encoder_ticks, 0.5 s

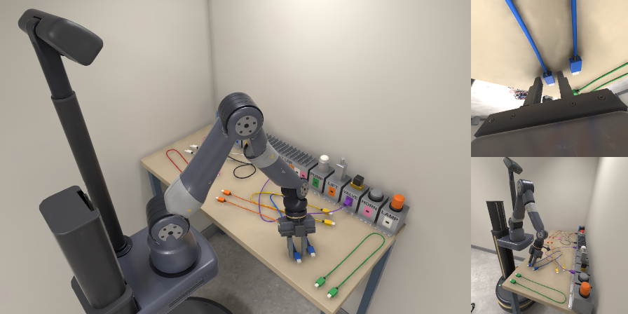R joints 24 42 101 -35 47 127, 371 -239 19, -24 -35 -91, 83 -56 0, 32. Torso joints 517. Base. Camera -222 -645 939, 52 61 -60, 75 -66 -3
2320,2531,3202,1651,2578,3489,32,517,0,0,2048

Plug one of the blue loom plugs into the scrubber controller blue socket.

2320,2532,3201,1652,2578,3489,0,517,0,0,2048
